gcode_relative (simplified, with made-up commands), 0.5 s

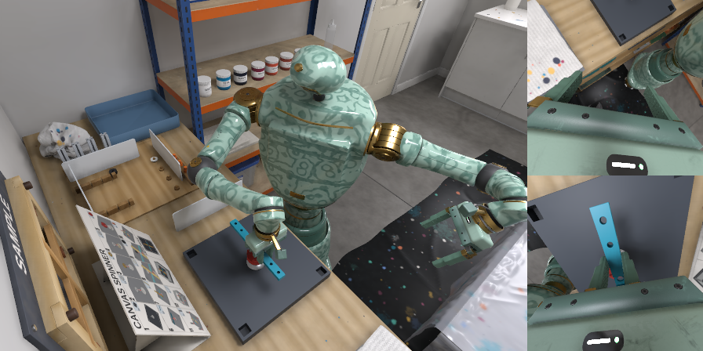R 490 5 125, 0 0 -100, 87 -49 0, 23. L 361 411 274, 15 -54 -83, -96 -27 1, 110. Base. Camera 977 171 934, -68 -26 -68, -39 92 4

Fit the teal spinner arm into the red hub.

T1 G91 G1 X-2.1 Y1.1 Z-20.6 A0.0 B0.0 C0.0 S16.0
